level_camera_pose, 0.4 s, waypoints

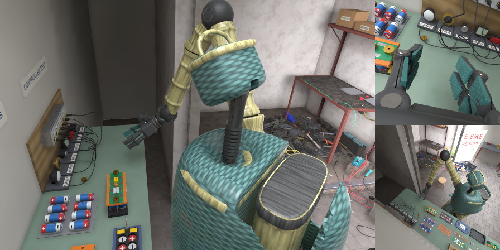R -251 716 1067, -81 57 -16, -19 0 98, 60. Base. Camera 896, 2 50 86, 100 -4 0
R437679517419557484481500598060 B500500500

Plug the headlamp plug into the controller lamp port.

done
